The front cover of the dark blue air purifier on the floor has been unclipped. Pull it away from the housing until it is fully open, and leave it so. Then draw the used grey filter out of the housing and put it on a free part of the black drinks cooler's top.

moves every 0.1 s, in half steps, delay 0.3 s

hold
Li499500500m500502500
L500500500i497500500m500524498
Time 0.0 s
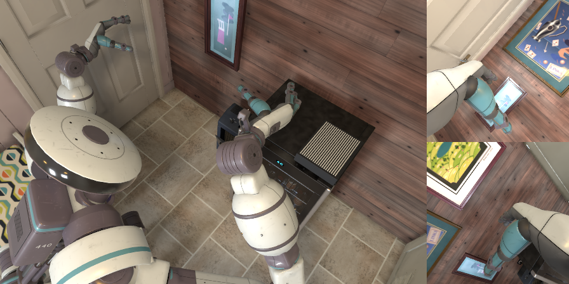C556 R537664402487515598599511511119t521486652i530630654m506630655e553735275 L416706514597512520517525405119t521513652i530370654m506370654e361811427

Li494500500m500554482
Li493500499m502565454
Lm503546449
Lm502519465
hold
Lm500501493
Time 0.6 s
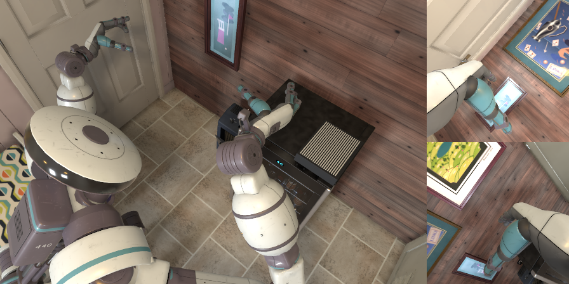C556 R537664402487515598599511511119t521486652i530630654m506630655e553735275 L416706514597512520517525405089t521514652i523373654m507436621e361811427

Lt500498500i500498499m500500494
L510498506498502502500m500500496
L525496517498504504500t500499500
L551492532496506508500
L574490545492508512500
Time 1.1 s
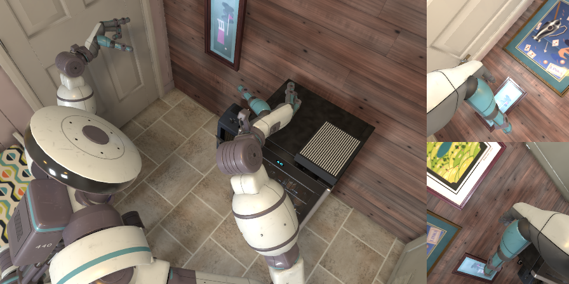C556 R537664402487515598599511511119t521486652i530630654m506630655e553735275 L416706514597512520517525405081t522512652i522376655m508446594e361810428

L592492552491510520500
L602500554491510524500e489440592
L606512548495508528500e491442584
L607526540499506532500e491444572
L603544530501504536500
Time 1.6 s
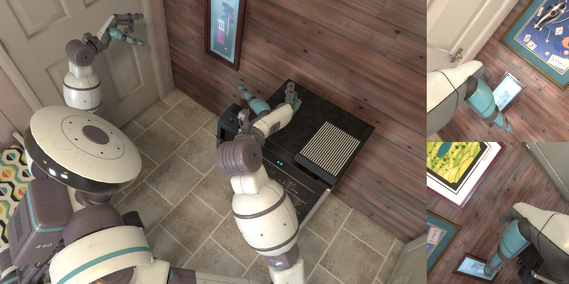C556 R537664402487515598599511511119t521486652i530630654m506630655e553735275 L433705523596524512507521403080t521512652i522378655m508446593e358800446

L599558520505504536500
L592570507507504534500
L586580497509506534500
L580586489511506532500
L575590483511506530500
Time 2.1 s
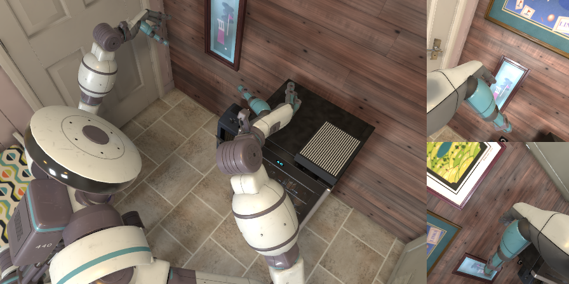C556 R537664402487515598599511511119t521486652i530630654m506630655e553735275 L458716530586550508496522403080t522512652i522378655m508446593e356788459

L571592477511506528500
L567594471511506528500
L563596466513506527500
L559596464513506525500
L555596462513506523500
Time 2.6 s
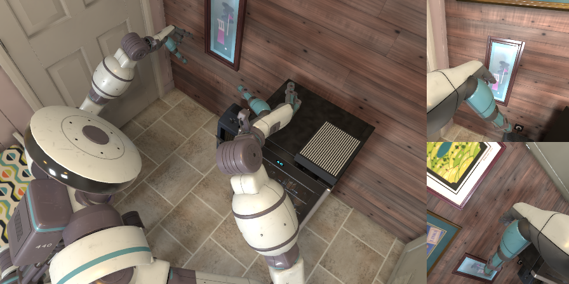C556 R537664402487515598599511511119t521486652i530630654m506630655e553735275 L477738527571570509484528405080t522512652i522378655m508446593e354785462

L554598460515508523500
L552600458515508521500
L548602460515510519500e507516484
L544602460515510519500e505516484
L541604462515512519500
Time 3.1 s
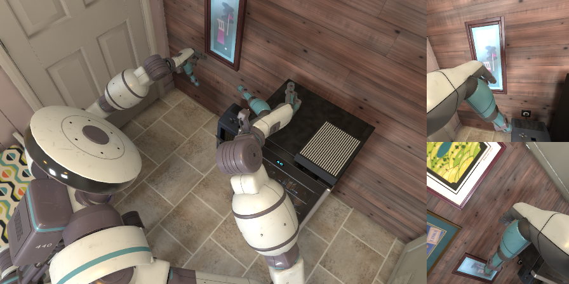C556 R537664402487515598599511511119t521486652i530630654m506630655e553735275 L490764517555582515472535411080t522512652i522378655m508446593e356788460

L539604461513512517500
L537606463513512515500
L535606461515514515500e505522476
L535608461515516515500e505518478
L533608463516518513500e505518478
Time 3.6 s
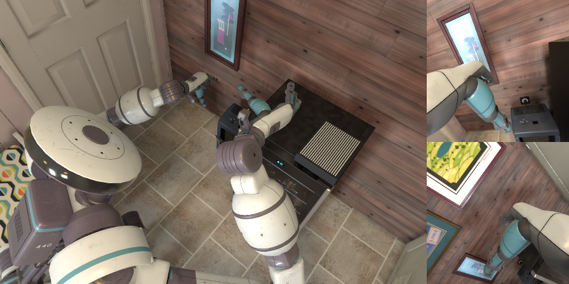C556 R537664402487515598599511511119t521486652i530630654m506630655e553735275 L501790508543587522458541419080t522512652i522378655m508446593e358793454

L531610463514518513500e505520474
L527608463514518511500e505518476
L527602467512520508500
L521588473510518506500
L515566481508514506500
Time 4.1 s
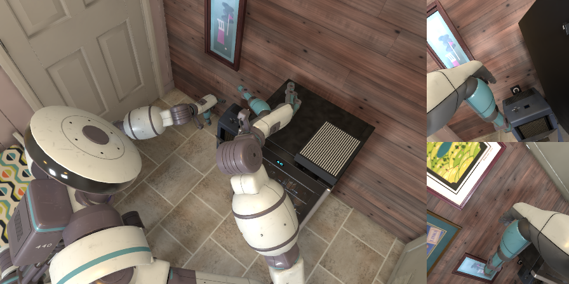C556 R537664402487515598599511511119t521486652i530630654m506630655e553735275 L509817498536589529443545432080t522512652i522378655m508446593e360798449

L509538486
L502514494502504500500
L500502500
hold
hold
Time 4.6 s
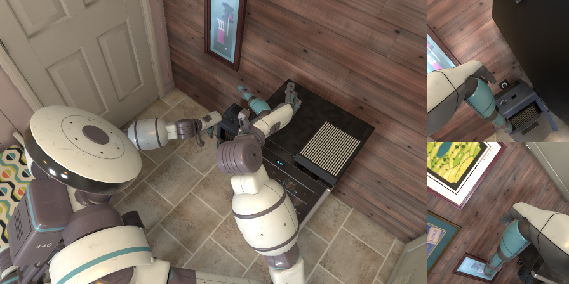C556 R537664402487515598599511511119t521486652i530630654m506630655e553735275 L513834493535588531433547442080t522512652i522378655m508446593e361801445

hold
hold
Le497488518
Le494470544
Le494452564
L502500500e495444568
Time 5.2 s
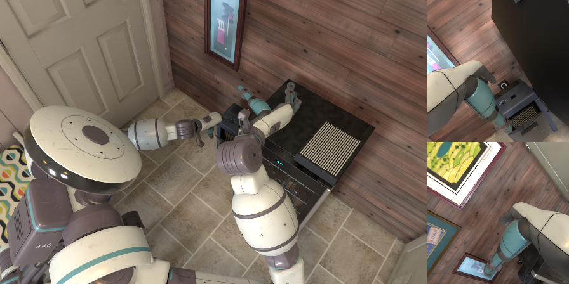C556 R537664402487515598599511511119t521486652i530630654m506630655e553735275 L513834493536588531433547443080t522512652i522378655m508446593e361800446

L502498500e499440568
Le503440566
Le506440564
Le510440560
Le512440556
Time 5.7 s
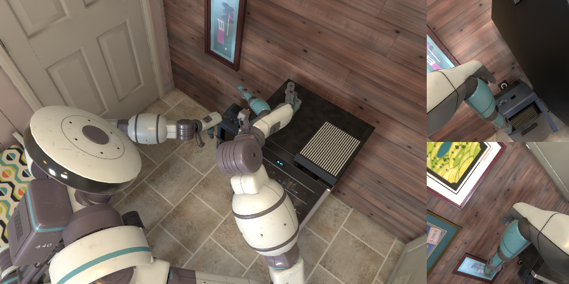C556 R537664402487515598599511511119t521486652i530630654m506630655e553735275 L513834493536588531433548443080t522512652i522378655m508446593e360787462

Le514440555
Le516442551
Le518444547
L502498498e520446541
L500498500e517458531
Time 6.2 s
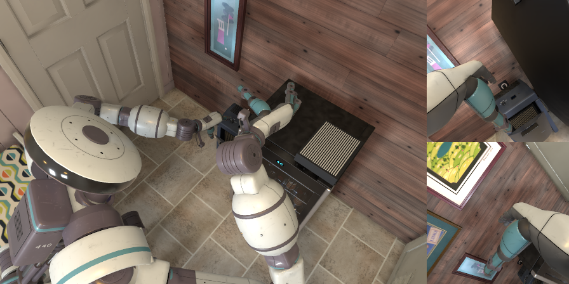C556 R537664402487515598599511511119t521486652i530630654m506630655e553735275 L513834493536588531433548443080t522512652i522378655m508446593e363773476

Le509476516
hold
hold
hold
hold
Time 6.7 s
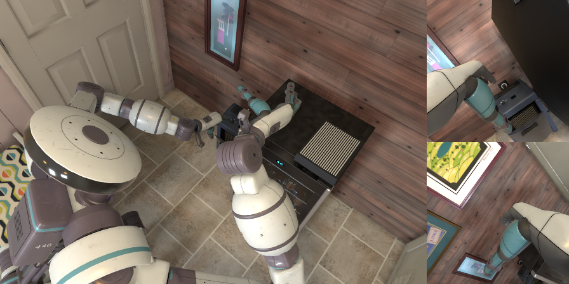C556 R537664402487515598599511511119t521486652i530630654m506630655e553735275 L513834493536588531433547443080t522512652i522378655m508446593e366764482

R502506500 L500506500e494518492
R502518500e504514498 L500520498e485552475
R504536502e510528498 L498538498498500502500e479586461
R504548502e512540502 L500550498e480604455
R504558502500500502500e514552503 L500558500e482612449
R502558502e512552502 L500560500e486610449
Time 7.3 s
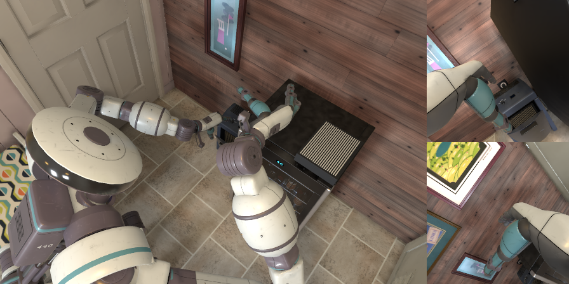C556 R538667402487515598599511511119t521486652i530630654m506630655e554738274 L513838493535589530433546442080t522512652i522378655m508446593e364773478

R500552500e514548505 L498552500e490596458
R498544500e516542509 L500544500e491584468
R500542500e516540511 L500542500e495580470
R500542500e516540509 L502542502e495580470
R500542500e516542509 L500546500e497582464
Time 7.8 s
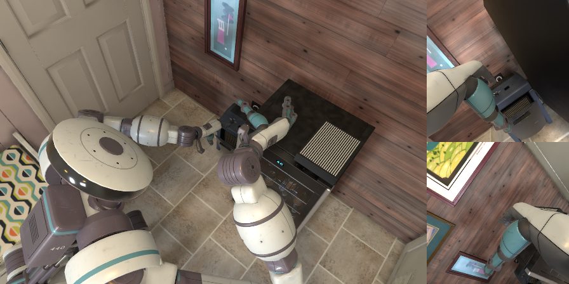C556 R538681402487515598599512511119t521486652i530630654m506630655e557751275 L512851493535589530432546442080t522512652i522378655m508446593e361798468

R498540500e516540509 L502542500e497580464
R498540500e514538509 L500540500e499578462
R498538500e514534505 L502538500e500578458
R498538498e512534502 L500538500e502580452
R496534498500500498500e512530504 L500534500e504580448
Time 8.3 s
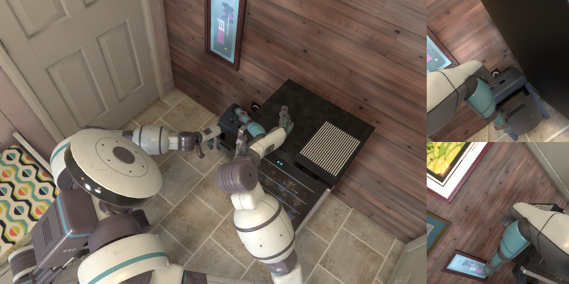C556 R538692402487515598599512511119t521486652i530630654m506630655e561761277 L513862493535589530433546442080t522512652i522378655m508446593e360818459

R496524498e514522507 L500526500e504576450
L500512500502500498500e506560450
R498502500 Le505532466
hold
hold
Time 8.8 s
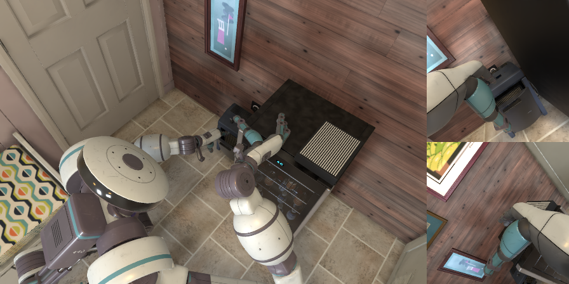C556 R537699402488515598599511511119t521486652i530630654m506630655e564767279 L513869493536589530433546443080t522512652i522378655m508446593e361836448

hold
hold
hold
L500500500e497486520
Le494466548
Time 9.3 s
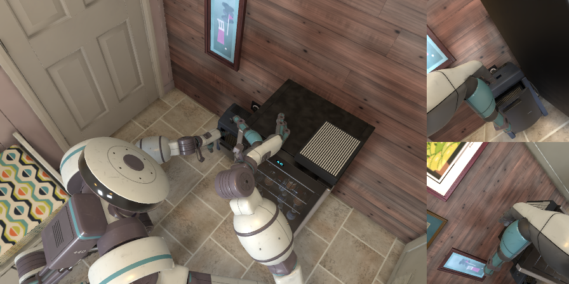C556 R537699402488515598599511511119t521486652i530630654m506630655e564767279 L513869493536588531433547443080t522512652i522378655m508446593e361837446

Le493450568
L502500498e495444572
Le499442570
Le503440568
Le505440566
Le510438564
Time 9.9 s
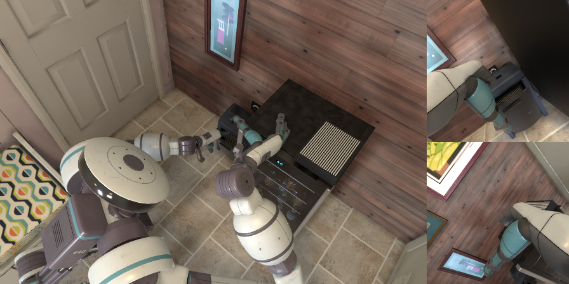C556 R537699402488515598599511511119t521486652i530630654m506630655e564767279 L513869493536588531433547443080t522512652i522378655m508446593e360826460

L500500500e512440560
Le514440559
Le518442555
Le520442551
Le520444545
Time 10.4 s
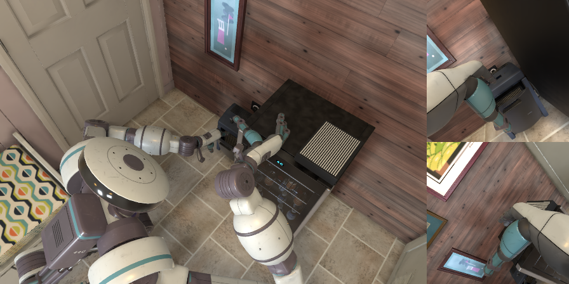C556 R537699402488515598599511511119t521486652i530630654m506630655e564767279 L513869493536588531433547443080t522512652i522378655m508446593e362812475

Le517456535
hold
hold
hold
hold
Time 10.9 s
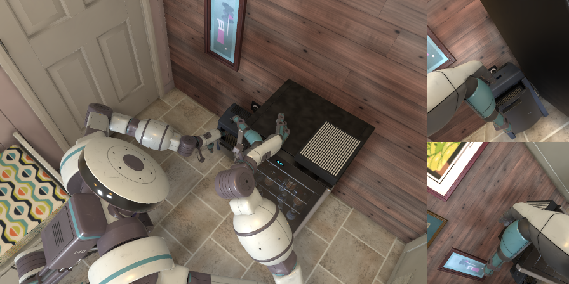C556 R537699402488515598599511511119t521486652i530630654m506630655e564767279 L513869493536588531433547443080t522512652i522378655m508446593e366801485

L502518504500502500500t500498501i500497499
L502538508498504502500t500501500i500494498
L504566510498506502500t500502500i500493498e508522488
L505578514498506502500e511530484
L506584512e513538480
L505576514498504500500
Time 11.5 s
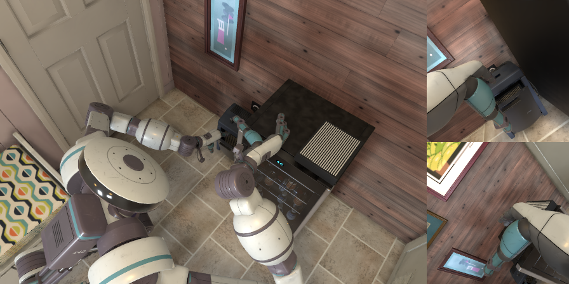C556 R537699402488515598599511511119t521486652i530630654m506630655e564767279 L513874494535589530432546443081t521512652i522377655m508446593e367803484

L506568510
L504558508500502500500
L494548494500502502500
L481536479500504502500
L465526467498506504500e480492497
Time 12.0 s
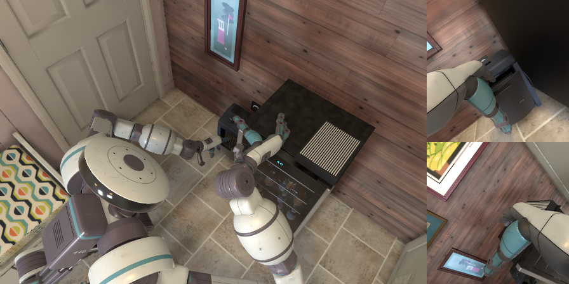C556 R537699402488515598599511511119t521486652i530630654m506630655e564767279 L515893497536589527429545445085t521514652i522371653m508446593e370812478

L456522456496508506500e472480503
L448524450496510508500i500501500e468476507
L442532440494512508500e464480503
L438540442494514508500i499500500e466482501
L440546442494514508500i499497499
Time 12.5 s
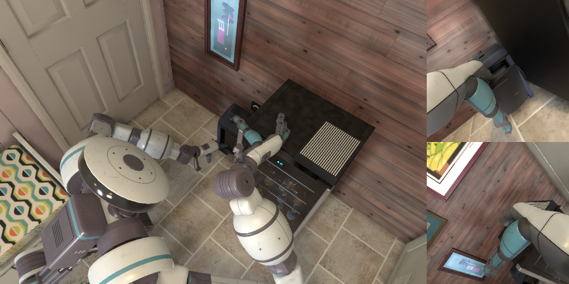C556 R537699402488515598599511511119t521486652i530630654m506630655e564767279 L508901490535591524426542448086t521514652i522370653m508446593e365811477

L444554446494514510500
L448560448494514512500i500498499
L454566454494512512500
L458570458493510514500e500510490
L463574465493508514500i500497499e508514492
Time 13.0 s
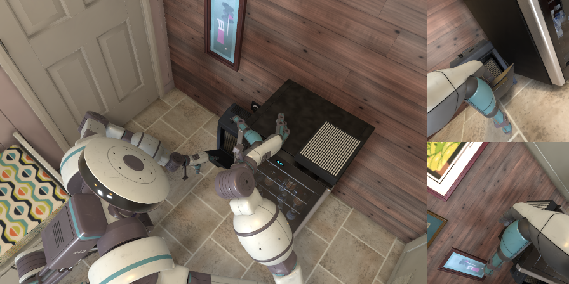C556 R537699402488515598599511511119t521486652i530630654m506630655e564767279 L493912475530594516417534456085t522514652i521371653m508446593e358809476

L471572471494508512500e512518492
L477566477494506510500
L484554487496506510500
L488544492498504508500
L492534494498504506500
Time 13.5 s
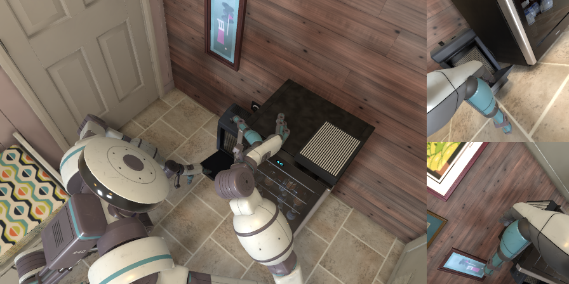C556 R537699402488515598599511511119t521486652i530630654m506630655e564767279 L483930466521597509411523461085t522514652i521372653m508446593e359814473

L494522496
hold
hold
hold
hold
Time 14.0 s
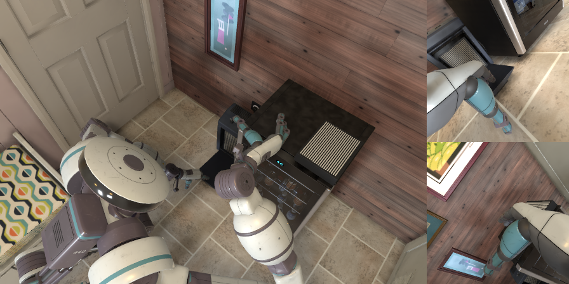C556 R537699402488515598599511511119t521486652i530630654m506630655e564767279 L480939464517598506409518464085t522514652i521372653m508446593e361816471

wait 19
L506486502502496496500
L512472506504492492500
L520452513507486486500e482502487
L529440521511482480500e483506483
L541436530513480476500
L547440534515480477500
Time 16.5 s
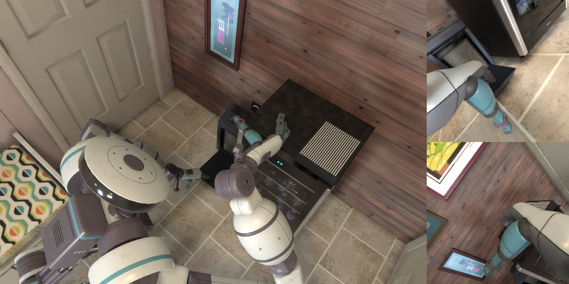C556 R537699402488515598599511511119t521486652i530630654m506630655e564767279 L482935465520598509411522461085t521514652i521372653m508446593e359816470

L554444544517478477500
L558448550517478479500e517538473
L564452556519480479500e529540475
L566454561519480479500e537540475
L566456561519480479500e543544470
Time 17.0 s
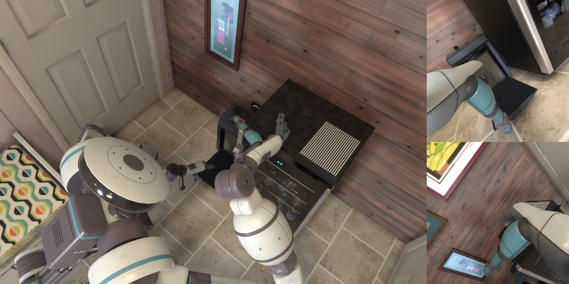C556 R537699402488515598599511511119t521486652i530630654m506630655e564767279 L494920474535591524425542450085t521514652i521372653m508446593e358823463

L566456561519480479500e549544470
L564458558517480481500e553542472
L562460556517480483500e557538476
L550466546513484484500
L537476533510490488500
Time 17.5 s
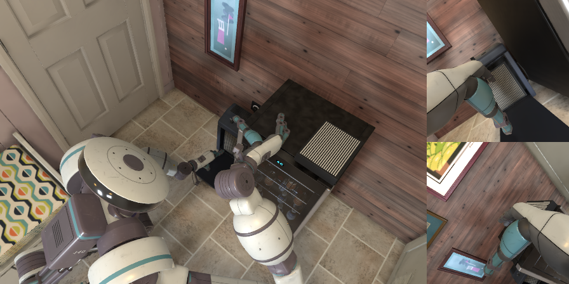C556 R537699402488515598599511511119t521486652i530630654m506630655e564767279 L511908490544578544443562446085t521514652i521372653m508446593e369832457

L517488517
L506496504502498498500
L500500500
hold
hold
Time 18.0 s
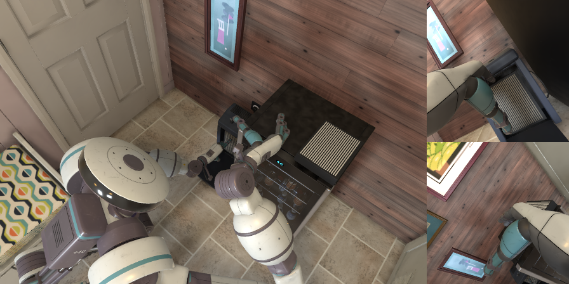C556 R537699402488515598599511511119t521486652i530630654m506630655e564767279 L520901499546570554455571447085t521514652i521372653m508446593e377837454

hold
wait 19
L502504504506500496500
L506510506510500492500
L510518508519500485500
L512522512525500481500
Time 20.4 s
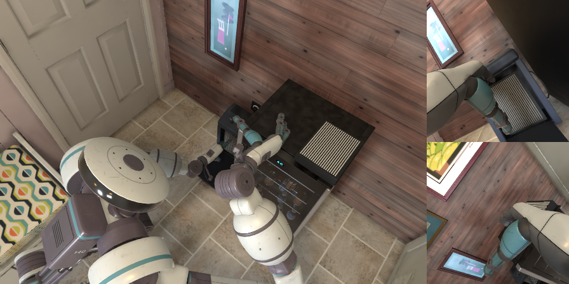C556 R537699402488515598599511511119t521486652i530630654m506630655e564767279 L520901499547569555456573447085t521514652i521372653m508446593e377837454

L514526513527500477500
L517524517529500475500
L519524517529500475500
L519522517529500477500
L519516517523500483500
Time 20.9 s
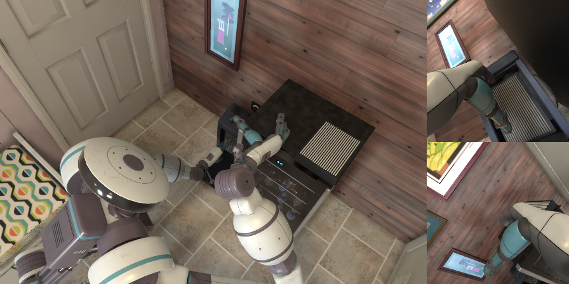C556 R537699402488515598599511511119t521486652i530630654m506630655e564767279 L524905503557547567470588464085t521514652i521372653m508446593e388843449

L519510517515500487500
L517504521
L517502521502498498500
L517500523
L519500521
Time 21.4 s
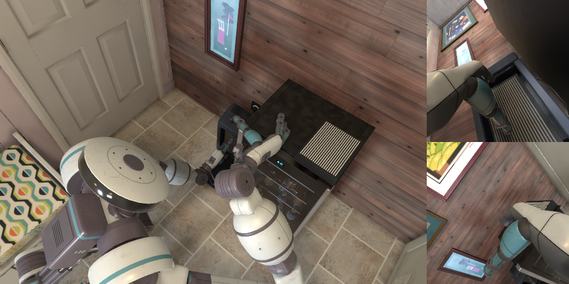C556 R537699402488515598599511511119t521486652i530630654m506630655e564767279 L529908508563526573483596480085t522514652i521372653m508446593e407846445

L517500523
L517500523
L517500521
L515502519
L512500512
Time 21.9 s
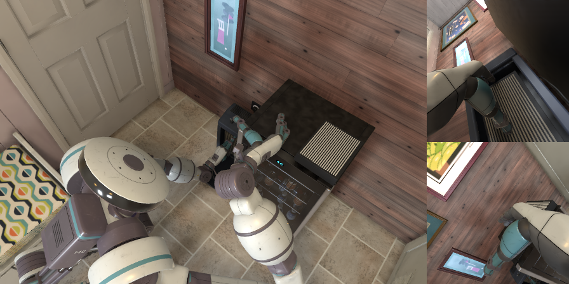C556 R537699402488515598599511511119t521486652i530630654m506630655e564767279 L534908513562526574483597480085t521514652i521372653m508446593e414845445

hold
hold
hold
L496504496t500495501i500501500
L490508490t500492501
L483510479502500498500t500489501
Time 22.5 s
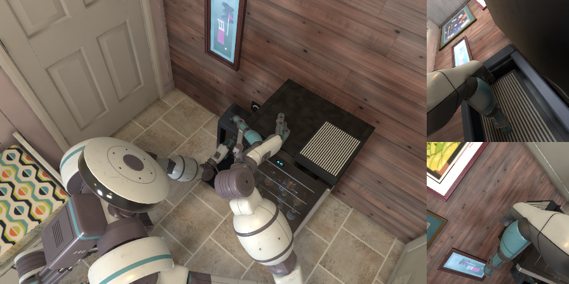C556 R537699402488515598599511511119t521486652i530630654m506630655e564767279 L536908516562526574483596480085t521514652i521371653m508446593e418844445

L477508471t500488501
L471508465504502496500
L467506463508502494500
L469506463508500494500t500500498
L471498463508500494500t499500498
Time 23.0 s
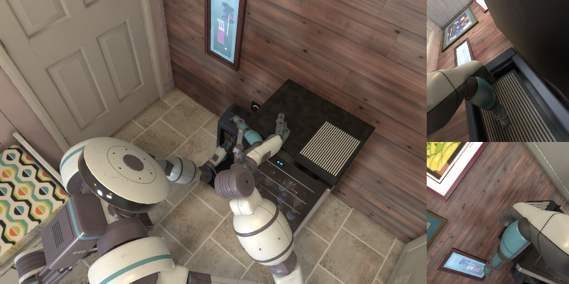C556 R537699402488515598599511511119t521486652i530630654m506630655e564767279 L531908511563524574485597481069t521499655i521372653m508446593e413846444

R500500500 L475486467t500499499
L477474475502500498500t500497500
L488460490496500502500t500501500i500501500
L496452500492500506500t500493501i500508502m500500498
L504450504492500508500t501482500i501517503m500500496
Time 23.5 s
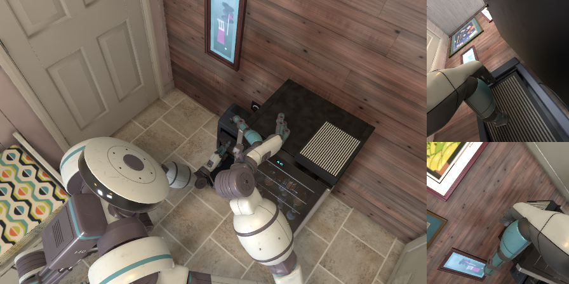C556 R537699402488515598599511511119t521486652i530630654m506630655e564767278 L525906502564518575488598486064t521496653i521377655m508446593e405847443

L504458504492500508500t501474499i501522502
L502474502t501485499i501510501m500500496
Lt500490498i500506497m500500496
Lt499496501i499503497m500500505
Lt499497500i499506497m500501505
